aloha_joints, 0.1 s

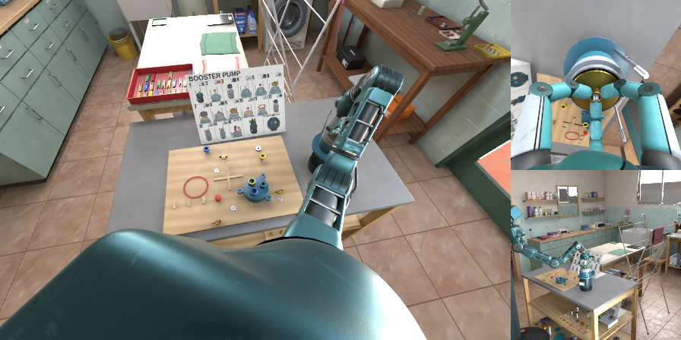R joints -4 54 79 18 -96 159, 650 69 224, 0 0 -100, -84 -54 0, 16, tips 0 -16 136, 14 8 136, -14 8 136. Torso joints 623. Base. Head 34 57. Camera 88 39 725, 45 31 -84, 56 -83 0
[-0.061, 0.935, 1.383, 0.321, -1.681, 2.770, 0.11, 0.000, -0.016, 0.136, 0.014, 0.008, 0.136, -0.014, 0.008, 0.136, 0.623, 0.000, 0.000, 0.000, 0.600, 0.999]

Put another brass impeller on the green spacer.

[-0.061, 0.927, 1.382, 0.321, -1.673, 2.767, 0.01, 0.000, -0.009, 0.131, -0.001, 0.003, 0.126, 0.001, 0.002, 0.125, 0.623, 0.000, 0.000, 0.000, 0.599, 0.999]
